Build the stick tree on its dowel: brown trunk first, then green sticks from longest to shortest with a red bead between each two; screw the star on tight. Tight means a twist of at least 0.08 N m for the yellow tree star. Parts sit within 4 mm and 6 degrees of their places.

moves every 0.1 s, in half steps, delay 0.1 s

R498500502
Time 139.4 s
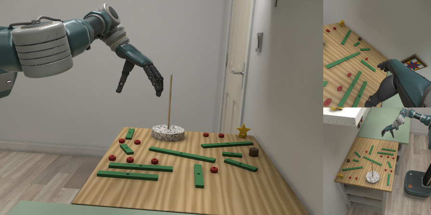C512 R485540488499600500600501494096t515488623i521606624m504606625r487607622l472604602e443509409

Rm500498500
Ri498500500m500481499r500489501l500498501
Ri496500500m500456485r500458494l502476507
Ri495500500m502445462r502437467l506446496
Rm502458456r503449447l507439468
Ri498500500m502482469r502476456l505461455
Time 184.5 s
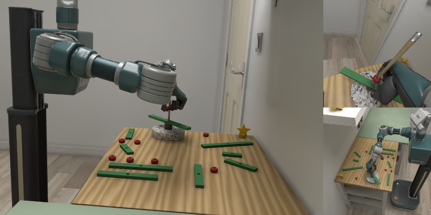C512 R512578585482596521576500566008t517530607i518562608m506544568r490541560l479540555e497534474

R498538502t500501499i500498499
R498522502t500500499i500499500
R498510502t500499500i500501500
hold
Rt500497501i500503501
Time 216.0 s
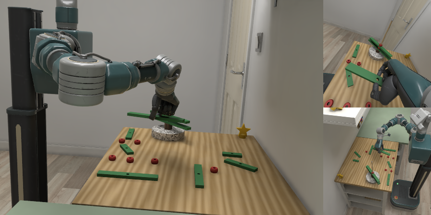C512 R499567523475596511539500592010t518529606i518564608m507544567r490541560l478541554e460525425

R524422582500528500500
R526422583500528500500
R526424585500528500500
R528428587500526498500
R529434591500524498500e562446574
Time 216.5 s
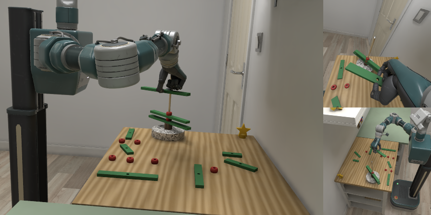C512 R506547543478596516560501580010t518529606i518564608m507544567r490541560l478541554e477515438

R531442595500522500500
R530448599500520500500
R532458600500516498500i501495498
R530468597500512498500i501496498
R526480583i501495498
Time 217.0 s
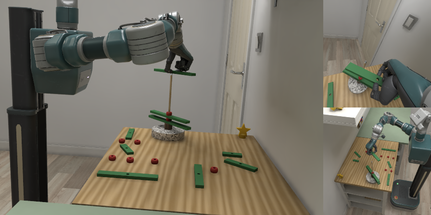C512 R514533567481596520573501568010t518529606i518564608m507544567r490541560l478541554e492503459

R517492561t500502499e520486557
R511496536502502498500t500503499i501494498m500501499r500501499l501500499
R504498517t499501499i500496498
hold
R497500504m500500501r500500501l500500501
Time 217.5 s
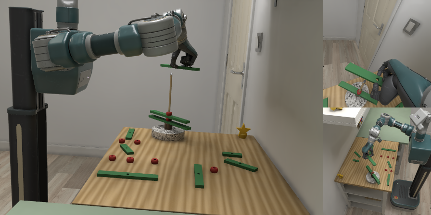C512 R519531581482596521575500566010t518529607i518563608m507544566r490541559l479541554e497500472

hold
hold
R482506512
R467514519
R460518525
R467516521
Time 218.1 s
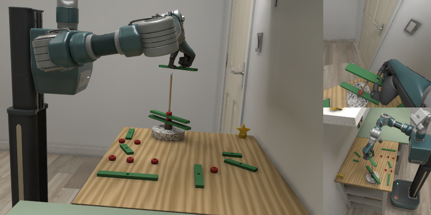C512 R516532582482596521576500566010t517528606i518563608m507544567r490541560l478541554e497500473

R478514515
R489514506
R496514501
R498514502
hold
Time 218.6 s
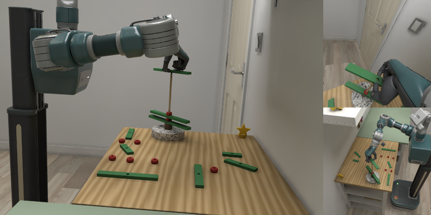C512 R511536585482596521576500566010t517528606i518563608m507544567r490541560l478541554e498501475

hold
hold
R500506502
R500512502
R500516502
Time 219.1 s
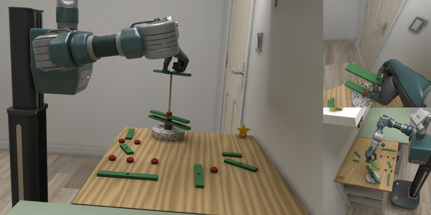C512 R511538585482596521575500566010t517528606i518563608m507544567r490541560l478541554e498502475

R500514502
hold
hold
hold
R496520501
R496542501e502518500
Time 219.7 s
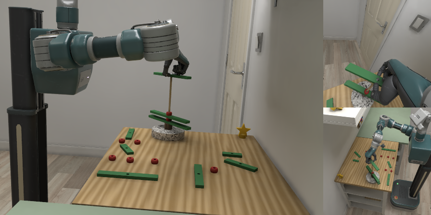C512 R512540585482596521575500566010t517528606i518563608m507544567r490541560l478541554e499503475

R498570502e503528496
R500586502e504544501
R498600502e504560501
R498602502e504560503
R498594502
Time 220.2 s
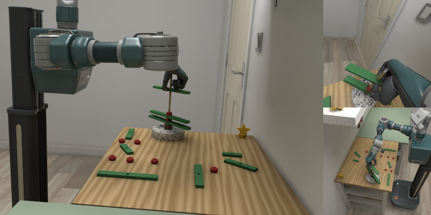C512 R511557585482596521575500566010t517528606i518563608m507544567r490541560l478541554e499512474

R498580502
R498560502
R498542502t500501500i501497499
R498522502t500501500i500499500
R498510502t500499500i500501500
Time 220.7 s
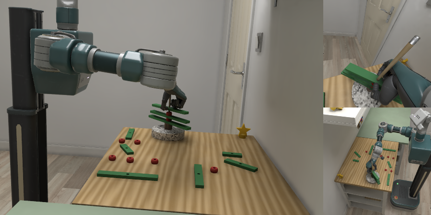C512 R511576585482596521575500566010t517528606i518564608m507544567r490541560l478541554e499523475

Rt500498500i500501500
Rt500497499i500502499
Rt500497500i500502500
Rt499495500i499507499m500500501r500500501l500500501
Ri499507500m500499504r500499503l500499502
